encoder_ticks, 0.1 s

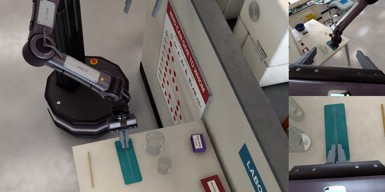R joints 61 63 -94 85 -41 -39 -33, 534 -458 826, 39 -39 -84, -71 -71 0, 5. L joints 76 41 -71 130 -40 -9 -107, 383 -118 1193, 18 -88 -44, -95 -5 -30, 110. Torso joints 800. Camera 857 -1054 2200, -23 51 -83, 87 50 7
2739,2763,979,3010,1586,1601,1668,5,2915,2518,1241,3530,1593,1944,827,110,800

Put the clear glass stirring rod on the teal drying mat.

2732,2755,975,3001,1599,1602,1664,0,2914,2518,1241,3530,1593,1944,827,110,800
